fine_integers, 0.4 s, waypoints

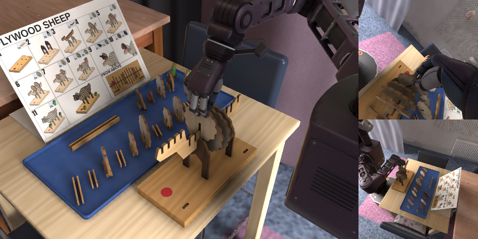R 348 -3 220, 2 -6 -100, -5 100 -6, 2, tips 13 33 104, 18 47 103, 3 47 102, -8 34 55, -18 33 50. Base. Camera -8 492 712, 50 -57 -65, -75 -66 0
34807,-316,22022,-827,31177,-926,195,1291,3278,10376,1758,4749,10338,349,4716,10201,-829,3381,5547,-1810,3274,4998,0,0,0

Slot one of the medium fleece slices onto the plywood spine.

34793,-288,18544,-820,31084,-2168,0,1299,4126,10087,1728,4272,10159,368,4400,10048,-830,3410,5566,-1799,3291,5024,-2,5,0
